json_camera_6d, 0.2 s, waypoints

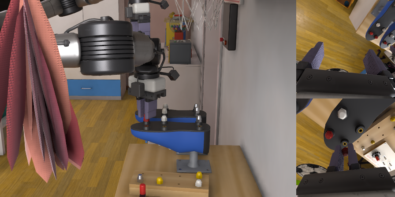R -3 40 1068, 1 96 27, 76 17 -62, 14. L -27 -229 1339, 6 97 24, 27 22 -94, 94. Camera 500, -1 -96 -27
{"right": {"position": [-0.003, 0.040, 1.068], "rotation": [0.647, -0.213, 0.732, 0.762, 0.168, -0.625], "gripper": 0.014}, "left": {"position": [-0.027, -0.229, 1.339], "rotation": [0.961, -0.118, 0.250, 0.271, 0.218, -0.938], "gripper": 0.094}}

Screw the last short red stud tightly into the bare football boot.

{"right": {"position": [-0.005, 0.039, 1.070], "rotation": [0.564, -0.229, 0.793, 0.826, 0.146, -0.545], "gripper": 0.000}, "left": {"position": [-0.027, -0.228, 1.338], "rotation": [0.961, -0.118, 0.250, 0.270, 0.217, -0.938], "gripper": 0.094}}
